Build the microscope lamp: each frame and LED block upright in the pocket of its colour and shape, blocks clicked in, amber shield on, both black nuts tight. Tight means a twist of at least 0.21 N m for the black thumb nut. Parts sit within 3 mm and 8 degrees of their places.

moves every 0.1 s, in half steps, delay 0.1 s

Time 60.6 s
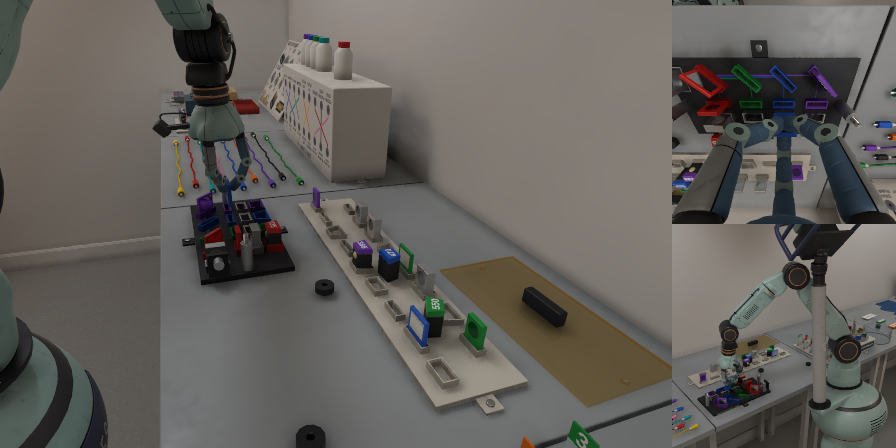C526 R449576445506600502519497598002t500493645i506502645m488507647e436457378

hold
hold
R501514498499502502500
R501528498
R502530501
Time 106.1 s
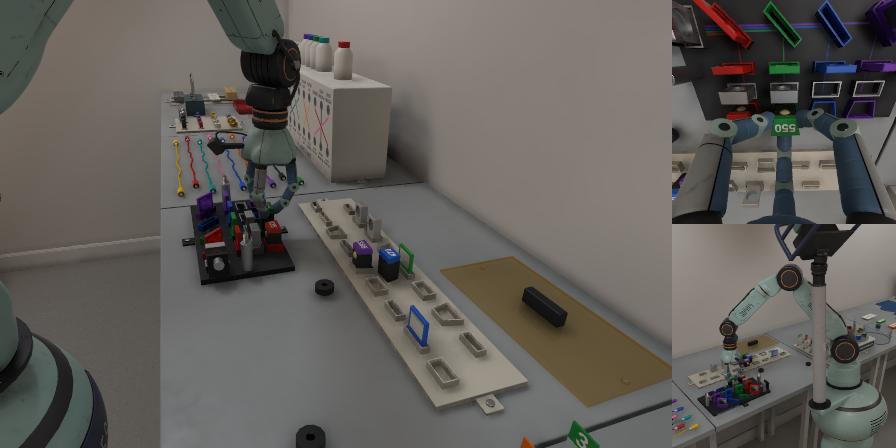C526 R470583437494600499521502598020t500481646i519511646m490507645e449462378

R500514500
R500514500
R500514500
R500518500t500528483i466478472m530483475
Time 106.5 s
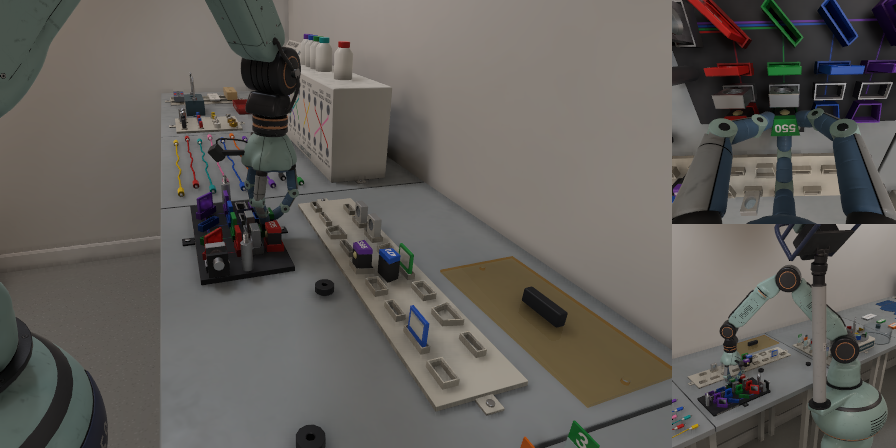C526 R470586437495600499521502598019t500481646i519511646m490506645e449464379

R500522500t500531480i463476468m533481471
R498526499t500533477i460476464m536478463
R498528499
R497528501i460476465m536479464
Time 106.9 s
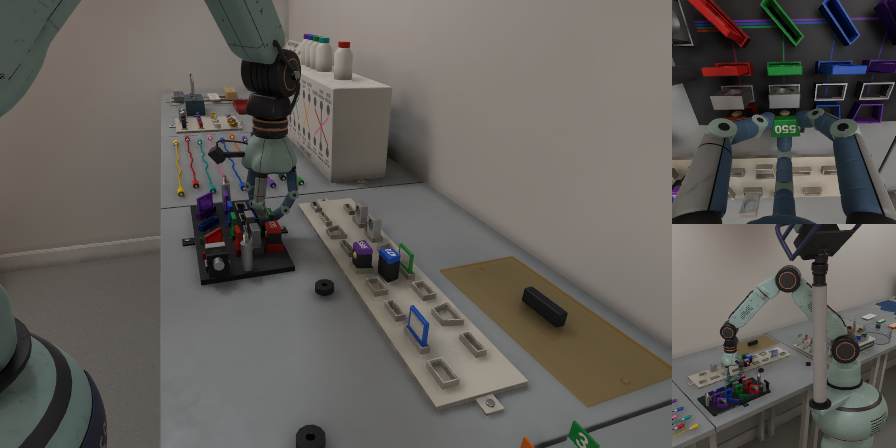C526 R470587437495600500521502598019t500481645i518511645m490506644e450464380

hold
hold
R498512499t500518491i477486486m521488485
R498500499t500500501i499500500m501500500
R497498501t500498500i501500500m499501500
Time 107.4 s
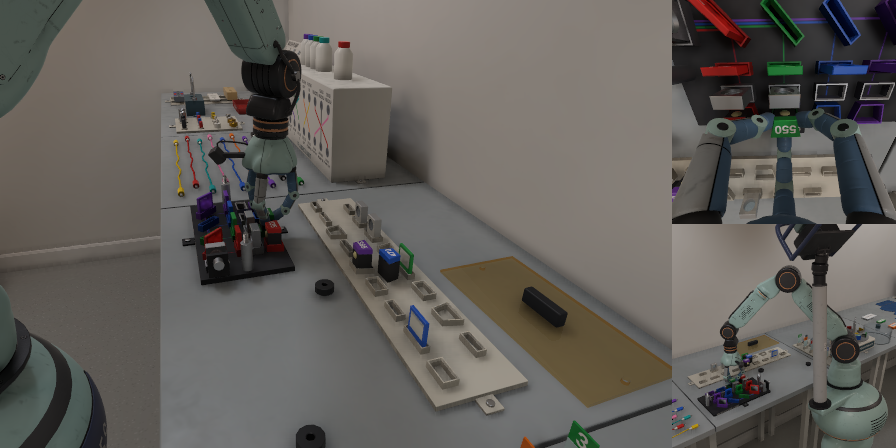C526 R470587437494600500521502598019t500481644i518511645m490506644e450464379

R497498501t500496500i503501500m497501500
R498496499t500494500i504502500m491505500
R500492500t500492501i505502501m488507501
R500474500t500496501i503501501m489506502
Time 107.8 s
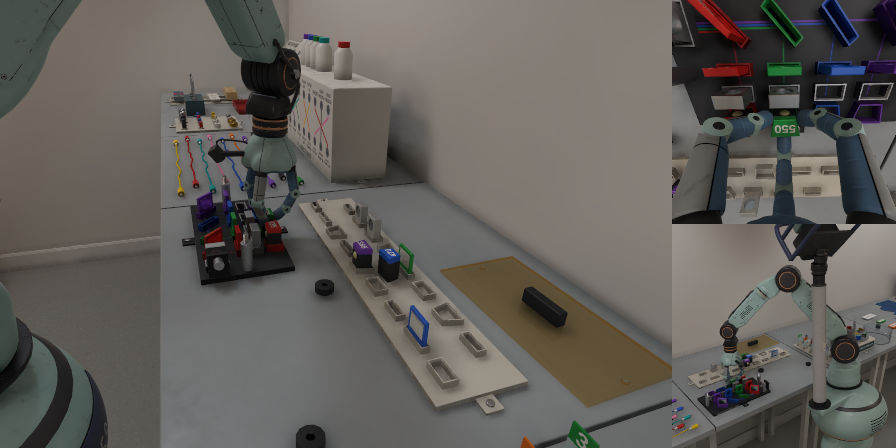C526 R470586437494600499521502598027t500476645i522513646m486508645e449464379

R502454496m494503502
R517442477m498501501
R532442456
R548460435499500497500
